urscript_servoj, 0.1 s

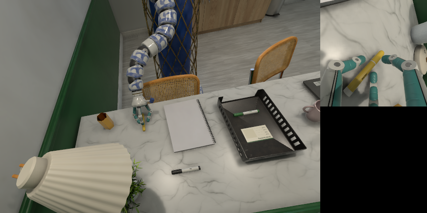R joints 46 -5 -20 26 2 -21 -5, 656 -328 25, 71 -1 -70, 34 -87 35, 42, tips 0 -30 147, 25 14 147, -25 14 147. Torso joints 731. Camera 1083 -193 748, -57 -3 -82, 14 98 -13
servoj([0.8003, -0.0805, -0.3471, 0.4525, 0.0289, -0.3648, -0.0835])
rq_move(179)
set_thumb([0.000, -0.030, 0.147])
set_index([0.025, 0.014, 0.147])
set_middle([-0.025, 0.014, 0.147])
set_torso([0.731])

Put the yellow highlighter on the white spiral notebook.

servoj([0.8034, -0.0801, -0.3452, 0.4510, 0.0327, -0.3638, -0.0845])
rq_move(184)
set_thumb([0.000, -0.024, 0.147])
set_index([0.022, 0.012, 0.147])
set_middle([-0.022, 0.012, 0.147])
